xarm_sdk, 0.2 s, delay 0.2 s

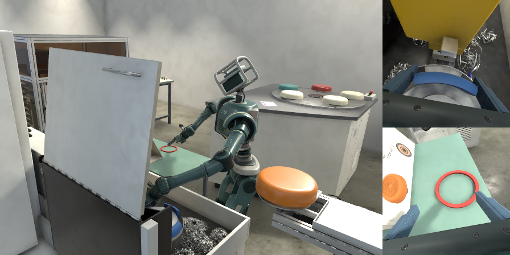R 438 -421 896, 58 -51 -64, -65 -76 1, 110. L 546 494 927, 50 -45 -74, -66 -75 1, 107. Base. Camera 346 1738 1747, -2 -95 -32, -100 1 3
right.set_servo_cartesian([437.5, -420.5, 895.9, 179.4, -50.5, -40.2])
right.set_gripper_position(850)
left.set_servo_cartesian([546.5, 494.3, 927.1, 179.4, -42.3, -41.0])
left.set_gripper_position(824)
base.move(0.0, 0.0, 0.0)

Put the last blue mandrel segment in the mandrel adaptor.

right.set_servo_cartesian([437.8, -420.8, 896.1, 179.4, -50.5, -40.1])
left.set_servo_cartesian([574.3, 470.2, 885.7, 175.3, -42.3, -39.3])
left.set_gripper_position(747)
base.move(0.0, -0.1, 0.0)
